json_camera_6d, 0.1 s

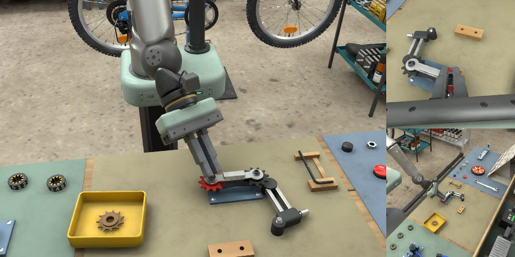R 32 73 698, 41 90 -11, -84 33 -42, 8. Base. Camera 1426, -1 -79 -62
{"arm": {"position": [0.032, 0.073, 0.698], "rotation": [0.341, -0.267, -0.901, -0.845, 0.333, -0.418], "gripper": 0.008}, "base": [0.000, 0.000, 0.000]}

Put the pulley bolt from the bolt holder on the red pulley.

{"arm": {"position": [0.033, 0.074, 0.698], "rotation": [0.249, -0.229, -0.941, -0.919, 0.250, -0.304], "gripper": 0.000}, "base": [0.000, 0.000, 0.000]}
